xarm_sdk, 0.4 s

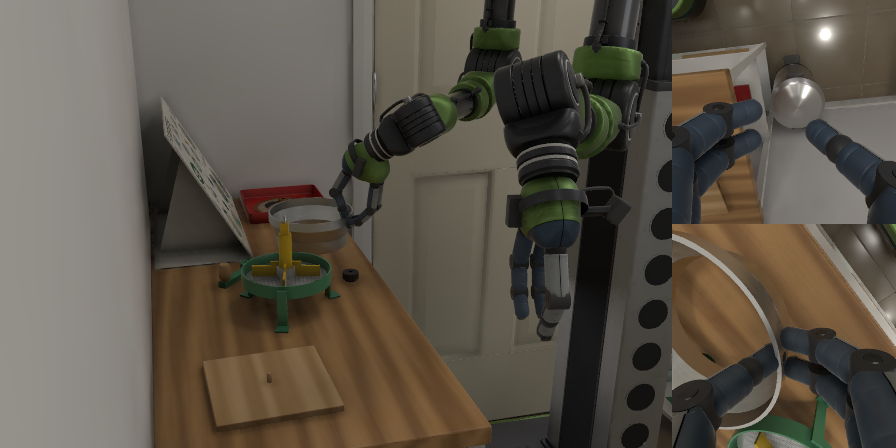R 442 -36 103, 23 -16 -96, -78 55 -29, 0, tips 0 -7 144, 12 5 145, -12 5 145. L 382 611 209, 0 0 -100, 17 99 0, 30, tips 0 24 146, 12 -23 147, -12 -23 147. Base. Camera 737 1267 569, -19 -92 -34, -98 20 -1
right.set_servo_cartesian([441.6, -36.2, 103.1, -163.4, 0.1, -125.2])
right.set_gripper_position(0)
right.move_thumb(0.0, -7.5, 143.6)
right.move_index(11.5, 5.3, 144.7)
right.move_middle(-11.5, 5.3, 145.1)
left.set_servo_cartesian([382.5, 610.5, 208.9, -179.9, 0.0, 170.3])
left.set_gripper_position(200)
left.move_thumb(0.0, 23.8, 145.7)
left.move_index(11.5, -23.1, 146.5)
left.move_middle(-11.5, -22.7, 146.7)
base.move(0.0, 0.0, 0.0)

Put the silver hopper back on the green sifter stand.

right.set_servo_cartesian([466.5, 27.0, 194.3, -163.1, 0.0, -125.3])
right.move_thumb(0.0, 28.3, 115.8)
right.move_index(11.5, -23.4, 125.9)
right.move_middle(-11.5, -24.5, 126.1)
left.set_servo_cartesian([382.7, 610.9, 208.7, -179.9, 0.0, 170.3])
left.set_gripper_position(201)
left.move_index(11.5, -23.3, 146.5)
left.move_middle(-11.5, -22.7, 146.6)
base.move(0.0, 0.2, 0.0)
